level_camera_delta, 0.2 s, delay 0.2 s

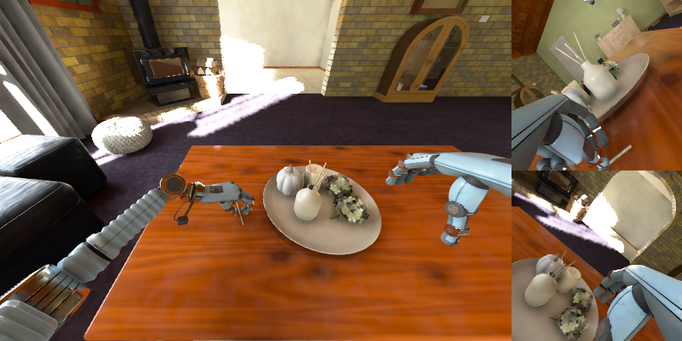R 301 243 207, 0 100 0, 0 0 100, 108, tips 16 23 126, 25 155 127, 7 155 127, -11 156 122, -28 156 103. L -55 495 386, 15 99 5, -94 16 -30, 12, tips 16 -75 127, 26 -103 127, 6 -103 128, -10 -63 71, -21 -61 62. Camera 526, 0 63 78, 100 0 0

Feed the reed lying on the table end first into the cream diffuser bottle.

R500500500500500500500m500500500r500500500 L505507482500500498501t500500500i500500500m500500500r500500500l500500499
